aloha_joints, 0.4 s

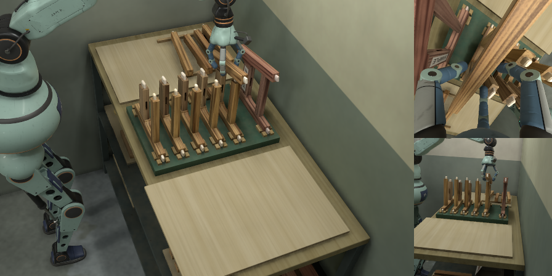R joints 16 45 54 -13 71 167, 620 -239 249, 0 -24 -97, -100 0 0, 59, tips 0 -40 146, 31 20 146, -31 19 146. Torso joints 308. Base. Camera -32 -1434 1315, 32 62 -72, 92 -39 7
[0.283, 0.793, 0.947, -0.219, 1.246, 2.923, 0.42, 0.000, -0.040, 0.146, 0.031, 0.020, 0.146, -0.031, 0.019, 0.146, 0.308, 0.000, 0.000, 0.000]

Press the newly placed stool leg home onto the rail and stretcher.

[0.305, 0.851, 1.004, -0.225, 1.135, 2.927, 0.43, 0.000, -0.040, 0.146, 0.033, 0.020, 0.147, -0.033, 0.020, 0.147, 0.308, 0.000, 0.000, 0.000]
